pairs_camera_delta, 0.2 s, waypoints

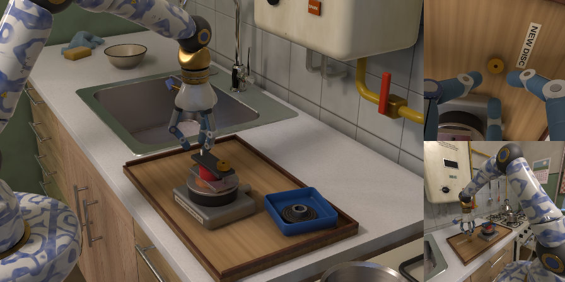R -32 4 1282, 2 90 44, 98 -10 17, 33, tips 0 -24 146, 21 13 147, -21 12 147. Base. Camera 660, -2 -90 -44

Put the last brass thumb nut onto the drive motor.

position x=-1 y=+20 z=+14 rotation rx=-0.3 ry=-9.7 rz=-4.8 thumb thumb_x=+0 thumb_y=+1 thumb_z=+0 index index_x=+0 index_y=+0 index_z=+0 middle middle_x=+0 middle_y=-1 middle_z=+0
